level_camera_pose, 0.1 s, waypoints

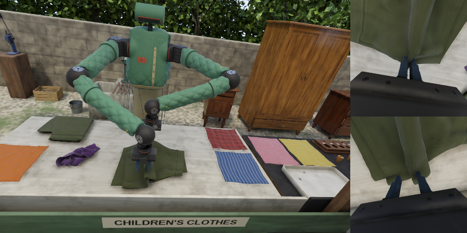R -75 674 643, 0 100 0, 100 0 8, 40. L -67 642 856, 0 100 0, -100 0 -9, 7. Base. Camera 1565, 6 48 87, 99 -12 0
R481668411500600500600500508040 L483660464500600500400500491007 B500500500

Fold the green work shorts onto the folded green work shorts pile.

R475669411500600501600500508029
